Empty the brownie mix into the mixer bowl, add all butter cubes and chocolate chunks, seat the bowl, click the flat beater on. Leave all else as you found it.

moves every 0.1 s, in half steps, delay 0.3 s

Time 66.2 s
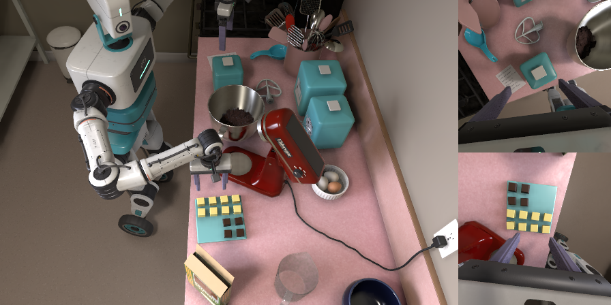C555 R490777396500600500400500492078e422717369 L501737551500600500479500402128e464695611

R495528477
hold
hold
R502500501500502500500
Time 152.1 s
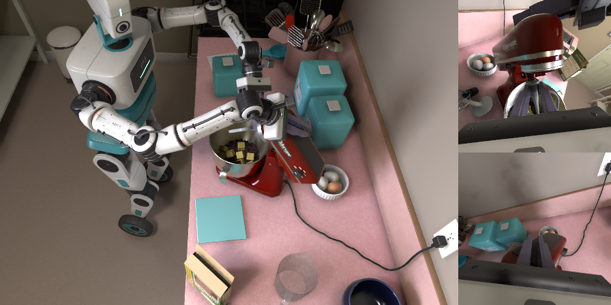C555 R564719418571567522492539408014e449705393 L532738434516560422430451448025e492708555

R488510506 L523476492
R486512510 L528472488
R483516510 L531470488
L531470488
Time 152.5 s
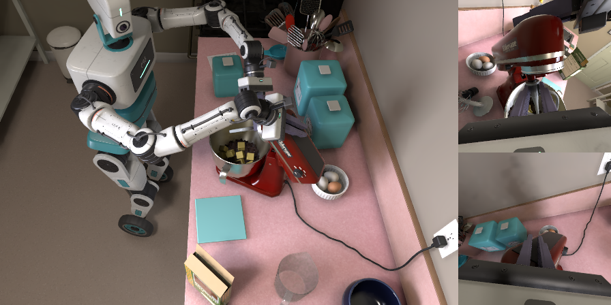C555 R563719419571567522492539408014e448706391 L532738433514562423430451448025e491709553

hold
hold
hold
R483514510
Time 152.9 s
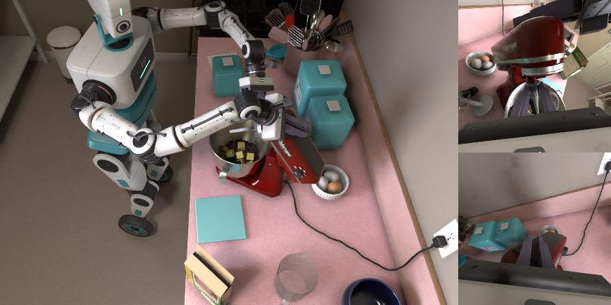C555 R563719419571567522492539408014e448706391 L532738433513563423431450448025e491709551

R490510507 L520480492
R494506505 L510488497e501494513
R498502503e497494498 L503494500e500494514
R500500500 L497498500e500500517
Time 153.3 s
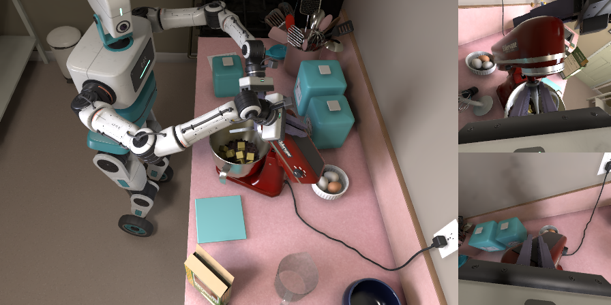C555 R563719419571567522492539408014e448706391 L532738433513563423431450448025e491709551

L496500502e501502513
R500498500 Le501500506
R500498503
R500498500
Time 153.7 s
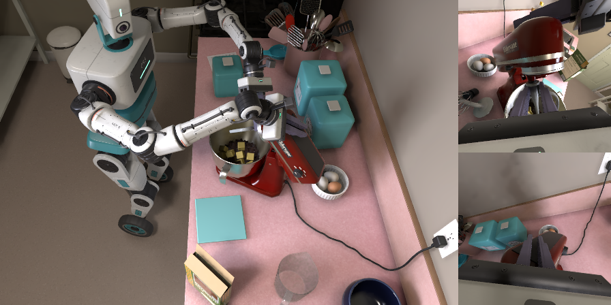C555 R563719418570567523492539408014e448705392 L533738433517560422430451448025e491708554

hold
hold
R499498502
hold
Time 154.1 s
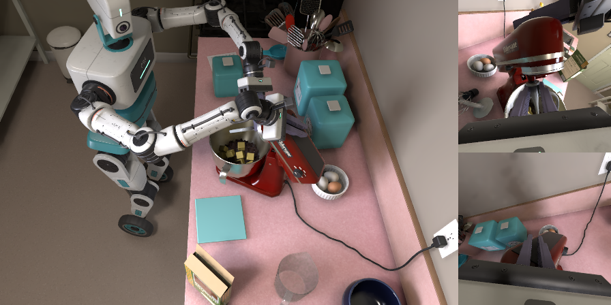C555 R564719418571567523492539408014e448705392 L533737433517560422430451448025e491708554

hold
hold
hold
hold
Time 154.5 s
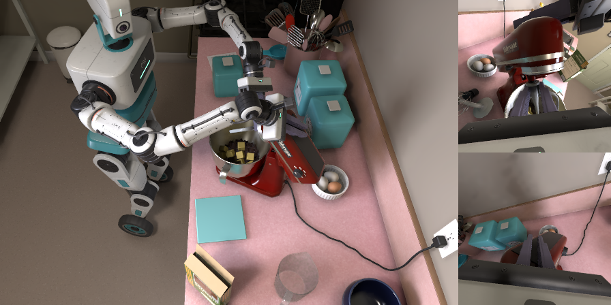C555 R564719418571567523492539408014e448705392 L533737433517560421430451448025e491708555

hold
hold
hold
hold
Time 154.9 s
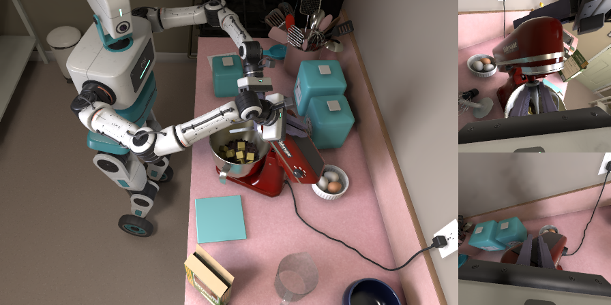C555 R564719418571567523492539408014e448705392 L533737433517560421430451448025e491708555

hold
hold
hold
hold
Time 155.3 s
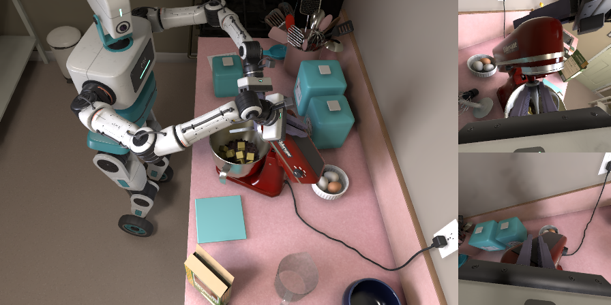C555 R564719418571567523492539408014e448705392 L533737433517560421430451448025e491708555

hold
hold
hold
hold
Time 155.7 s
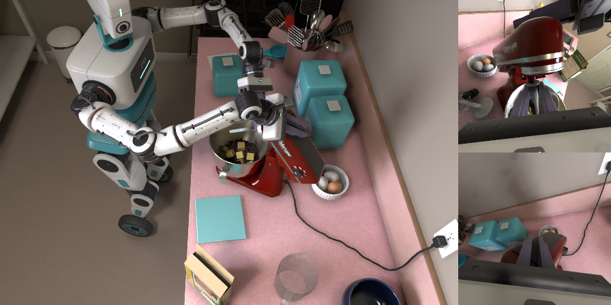C555 R564719419571567523492539408014e448705392 L533737433517560421430451448025e491708555

hold
hold
hold
hold
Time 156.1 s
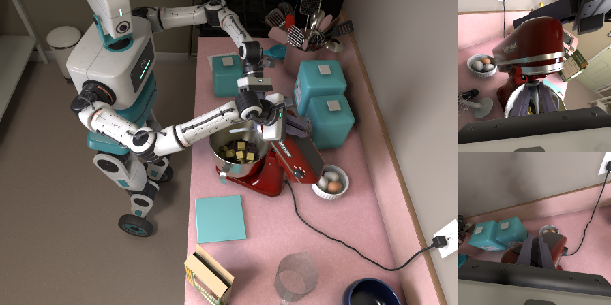C555 R564719419571567523492539408014e448705392 L533737433517560421430451448025e491708555

hold
hold
hold
hold
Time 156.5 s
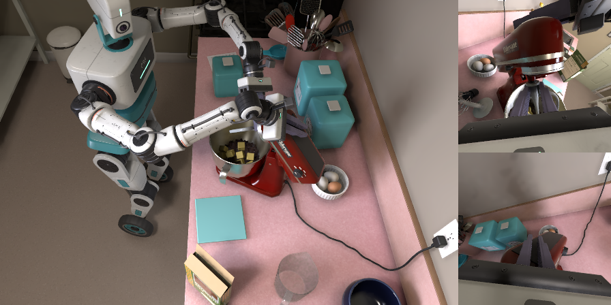C555 R564719419571567523492539408014e448705392 L533737433517560421430451448025e491708555

hold
hold
hold
hold
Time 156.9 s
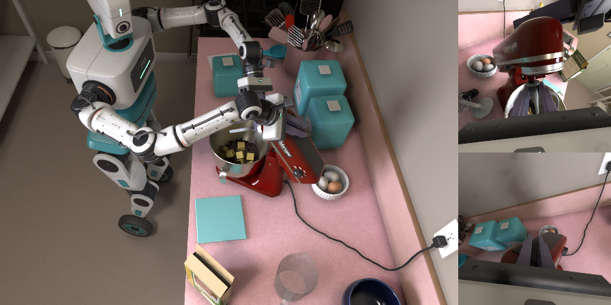C555 R564719419571567523492539408014e448705392 L533737433517560421430451448025e491708555

hold
hold
hold
hold
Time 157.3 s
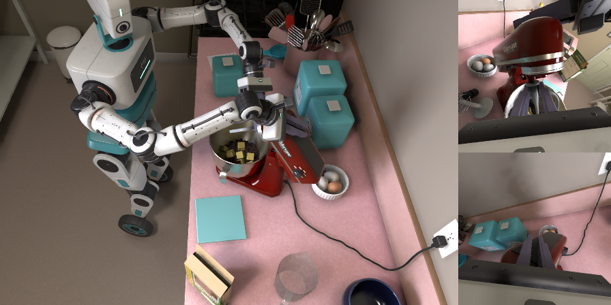C555 R564719419571567523492539408014e448705392 L533737433517560421430451448025e491708555

hold
hold
hold
hold
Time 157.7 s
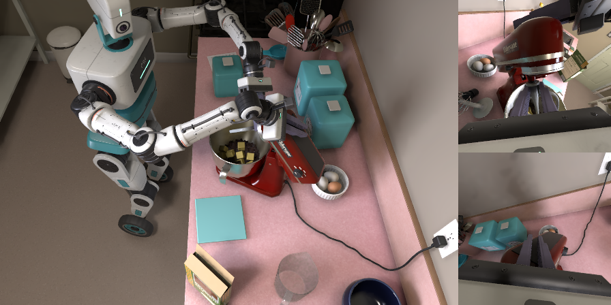C555 R564719419571567523492539408014e448705392 L533737433517559421430451448025e491708555

hold
hold
hold
hold
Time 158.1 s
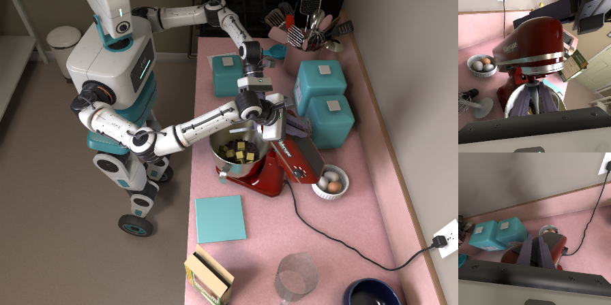C555 R564719419571567523492539408014e448705392 L533737433517559421430451448025e491708555

hold
hold
hold
L499500502
